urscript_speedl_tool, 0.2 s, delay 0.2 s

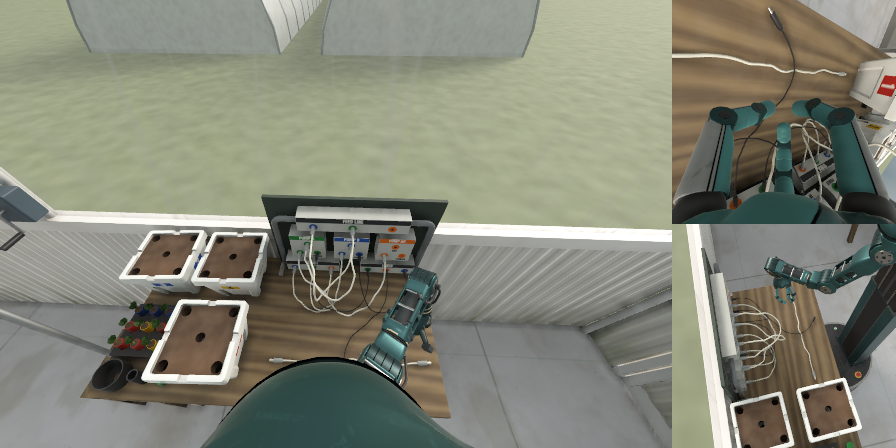R 167 801 247, -54 83 -16, -80 -45 40, 24, tips 0 -21 152, 17 10 152, -17 10 152. Base. Camera 1728, 0 74 67, 100 0 0

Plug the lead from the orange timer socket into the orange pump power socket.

speedl(in_tool([0.056, 0.021, 0.036, 0.43, 0.31, -0.51]), a=5)
rq_move(213)
set_thumb([0.000, 0.000, 0.000])
set_index([0.000, 0.000, 0.000])
set_middle([0.000, 0.000, 0.000])
set_base([0.000, 0.000, 0.00])
